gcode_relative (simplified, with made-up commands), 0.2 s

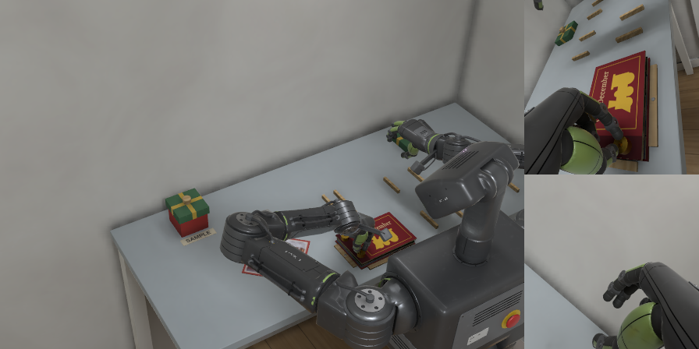R 571 -287 992, 56 -8 -82, 82 12 55, 40, tips 14 19 125, 24 75 125, 6 75 126, -10 40 66, -21 40 59. L 416 -64 847, 1 -1 -100, -51 86 -1, 0, tips 8 -41 122, 22 -55 123, 7 -45 69, -10 -41 62, -21 -41 56. Base. Camera -649 836 2250, 66 -38 -64, -50 -87 0

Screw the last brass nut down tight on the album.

T1 G91 G1 X0.0 Y0.0 Z0.0 A0.0 B0.0 C0.0 S40.1
T2 M100 (index) 1.1 0.4 -0.1
